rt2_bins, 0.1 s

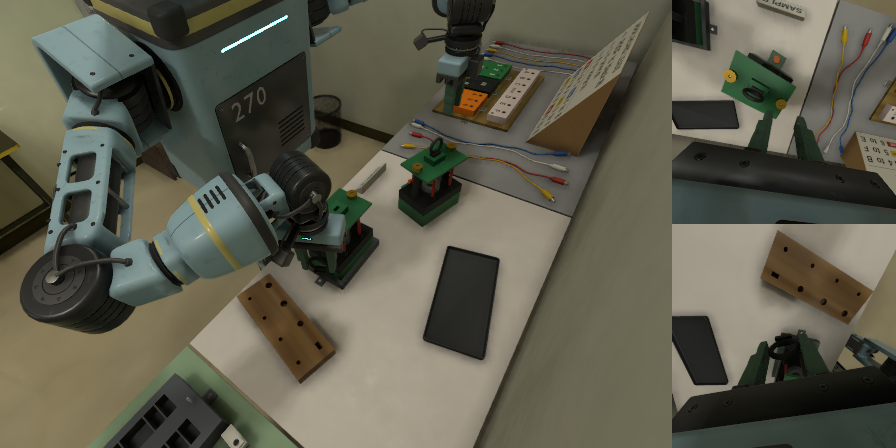R 355 -198 188, 0 0 -100, -90 -44 0, 41. L 389 270 282, 0 0 -100, -1 100 0, 30. Base. Camera 652 -450 731, -45 48 -75, 80 60 -10

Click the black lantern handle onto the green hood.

0 125 135 132 128 128 143 182 128 128 128 128 128 128 185 128 128 128
